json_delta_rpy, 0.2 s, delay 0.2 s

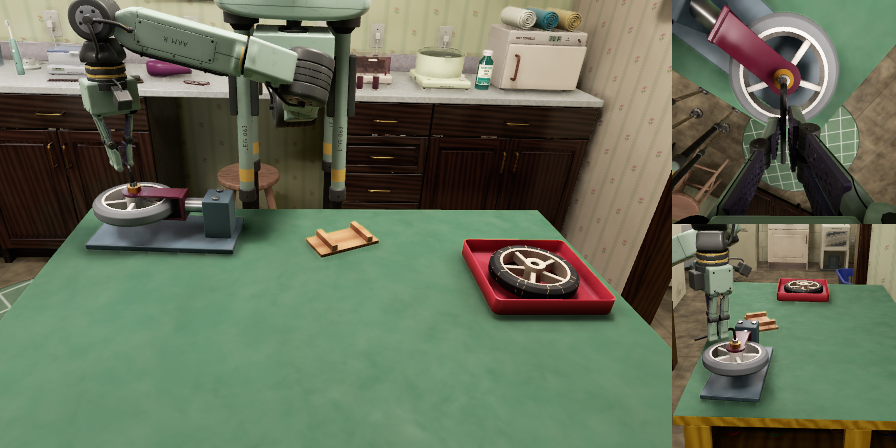R 594 -332 144, 0 0 -100, 54 -84 0, 9. Base. Camera 1481 -32 486, -87 11 -48, 10 99 4

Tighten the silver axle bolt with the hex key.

{"arm": {"position": {"x": -2.2, "y": 4.0, "z": 1.0}, "rotation": {"roll": 0.0, "pitch": 0.0, "yaw": -5.7}, "grip": 0.00}}
